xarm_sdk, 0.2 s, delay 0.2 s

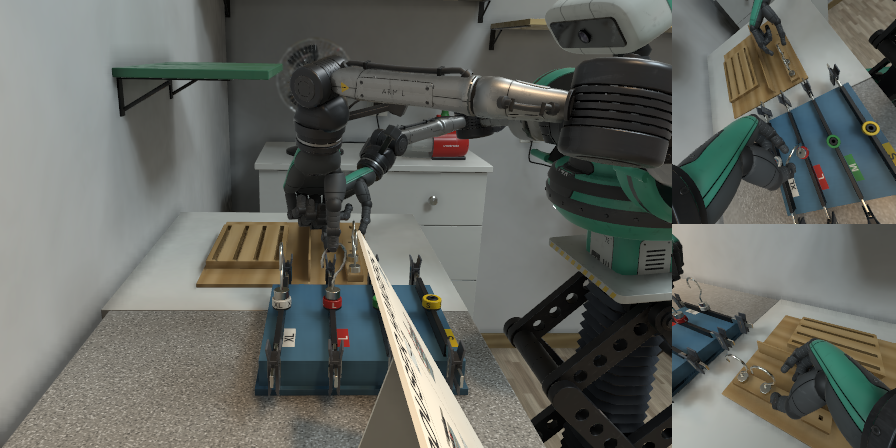R 476 -136 77, -7 57 -82, 99 12 0, 20, tips 15 23 124, 15 72 125, 6 43 74, -10 40 66, -21 39 59. L 526 190 163, -9 34 -94, -16 92 35, 7, tips 15 -31 124, 15 -63 125, 7 -44 71, -10 -41 64, -22 -40 57. Base. Camera 553 926 421, -4 -95 -30, -100 4 2
right.set_servo_cartesian([475.9, -135.8, 77.5, 179.8, -34.8, 97.1])
right.set_gripper_position(176)
right.move_thumb(14.7, 22.5, 124.0)
right.move_index(15.4, 71.7, 125.2)
right.move_middle(6.1, 43.0, 74.3)
right.move_ring(-9.9, 40.3, 65.9)
right.move_little(-21.4, 38.7, 59.3)
left.set_servo_cartesian([526.2, 190.3, 162.9, 159.6, -1.4, -169.5])
left.set_gripper_position(64)
left.move_thumb(15.2, -30.9, 124.0)
left.move_index(15.4, -62.7, 125.1)
left.move_middle(6.6, -43.6, 71.4)
left.move_ring(-10.0, -40.6, 63.6)
left.move_little(-21.6, -39.8, 57.2)
base.move(0.0, 0.0, 0.0)

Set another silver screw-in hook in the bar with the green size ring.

right.set_servo_cartesian([475.5, -136.0, 76.6, 179.8, -34.7, 97.0])
right.set_gripper_position(175)
right.move_thumb(14.8, 22.5, 124.1)
right.move_index(15.3, 71.4, 125.2)
right.move_middle(6.0, 43.2, 74.6)
right.move_little(-21.2, 38.6, 59.2)
left.set_servo_cartesian([527.7, 191.1, 179.8, 158.8, -0.2, -112.4])
left.set_gripper_position(138)
left.move_thumb(14.6, -25.8, 124.3)
left.move_index(14.6, -67.8, 125.8)
left.move_middle(5.7, -43.5, 74.2)
left.move_ring(-10.0, -40.6, 66.4)
left.move_little(-20.8, -38.8, 59.6)
base.move(-0.1, 0.2, 0.0)
